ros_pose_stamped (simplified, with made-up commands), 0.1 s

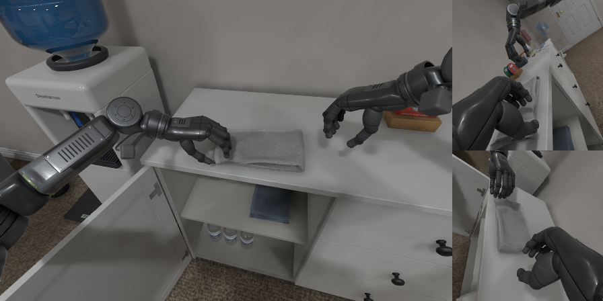R 601 -105 481, 5 8 -100, 49 87 9, 30, tips 15 24 124, 21 69 126, 4 69 125, -13 70 121, -28 72 109. L 552 167 416, 13 -47 -87, -23 84 -48, 36, tips 15 -21 124, 21 -72 125, 4 -72 125, -13 -73 121, -28 -75 109. Camera 195 24 790, 70 23 -68, 26 -96 -6
right_pose: {position: {x: 0.6008, y: -0.1052, z: 0.4811}, orientation: {x: 0.255, y: 0.966, z: 0.046, w: 0.012}}
right_gripper: {position: 0.0301}
right_thumb: {thumb_x: 0.0152, thumb_y: 0.0243, thumb_z: 0.1241}
right_index: {index_x: 0.0211, index_y: 0.0693, index_z: 0.1255}
right_middle: {middle_x: 0.0042, middle_y: 0.0694, middle_z: 0.1253}
right_ring: {ring_x: -0.0126, ring_y: 0.0701, ring_z: 0.1214}
right_little: {little_x: -0.0276, little_y: 0.0722, little_z: 0.1090}
left_pose: {position: {x: 0.5519, y: 0.1669, z: 0.4159}, orientation: {x: -0.130, y: 0.959, z: -0.248, w: 0.035}}
left_gripper: {position: 0.0362}
left_thumb: {thumb_x: 0.0148, thumb_y: -0.0209, thumb_z: 0.1243}
left_index: {index_x: 0.0214, index_y: -0.0722, index_z: 0.1251}
left_middle: {middle_x: 0.0039, middle_y: -0.0722, middle_z: 0.1254}
left_ring: {ring_x: -0.0127, ring_y: -0.0728, ring_z: 0.1213}
left_little: {little_x: -0.0276, little_y: -0.0749, little_z: 0.1088}

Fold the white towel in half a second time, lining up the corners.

right_pose: {position: {x: 0.6007, y: -0.1049, z: 0.4813}, orientation: {x: 0.255, y: 0.966, z: 0.046, w: 0.012}}
right_thumb: {thumb_x: 0.0153, thumb_y: 0.0240, thumb_z: 0.1241}
right_index: {index_x: 0.0211, index_y: 0.0686, index_z: 0.1253}
right_middle: {middle_x: 0.0042, middle_y: 0.0695, middle_z: 0.1252}
right_ring: {ring_x: -0.0126, ring_y: 0.0701, ring_z: 0.1215}
right_little: {little_x: -0.0277, little_y: 0.0720, little_z: 0.1089}
left_pose: {position: {x: 0.5563, y: 0.1872, z: 0.4291}, orientation: {x: -0.174, y: 0.962, z: -0.209, w: 0.037}}
left_gripper: {position: 0.0364}
left_thumb: {thumb_x: 0.0147, thumb_y: -0.0206, thumb_z: 0.1241}
left_index: {index_x: 0.0214, index_y: -0.0721, index_z: 0.1251}
left_middle: {middle_x: 0.0038, middle_y: -0.0729, middle_z: 0.1255}
left_little: {little_x: -0.0275, little_y: -0.0749, little_z: 0.1087}
